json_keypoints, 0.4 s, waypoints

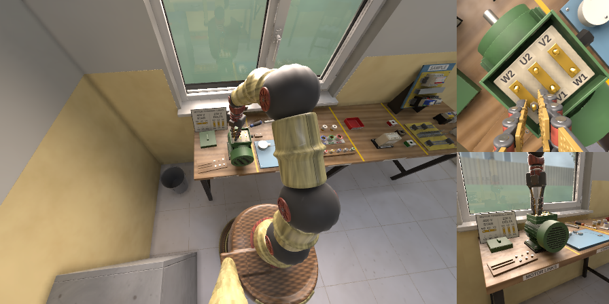R 601 80 205, -1 0 -100, -66 -75 1, 14. Camera 46 185 950, 51 -6 -86, -11 -99 0
{"arm": {"points": [601.2, 80.4, 325.3, 611.7, 92.8, 205.2, 589.3, 67.2, 205.4]}}

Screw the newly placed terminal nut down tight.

{"arm": {"points": [601.9, 80.0, 325.5, 607.3, 87.7, 205.5, 594.0, 72.4, 205.6]}}
